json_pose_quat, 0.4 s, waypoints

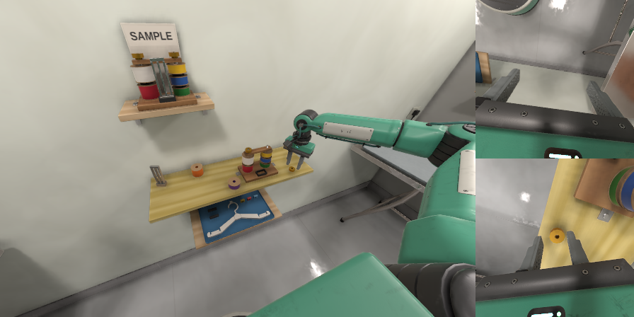R 549 -465 46, -1 1 -100, 88 47 0, 39. L 365 436 175, 0 0 -100, 0 100 0, 110. Base. Head -21 38. Camera 134 -32 510, 73 -29 -62, -36 -93 0
{"right": {"position": [0.549, -0.465, 0.046], "rotation": [0.004, -0.513, -0.859, -0.002], "gripper": 0.039}, "left": {"position": [0.365, 0.436, 0.175], "rotation": [0.001, 0.000, -1.000, 0.000], "gripper": 0.110}, "base": [0.000, 0.000, 0.000], "head": [-0.372, 0.668]}

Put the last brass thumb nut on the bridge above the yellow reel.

{"right": {"position": [0.554, -0.469, 0.040], "rotation": [0.001, -0.492, -0.870, -0.003]}, "left": {"position": [0.365, 0.437, 0.175]}, "head": [-0.371, 0.667]}
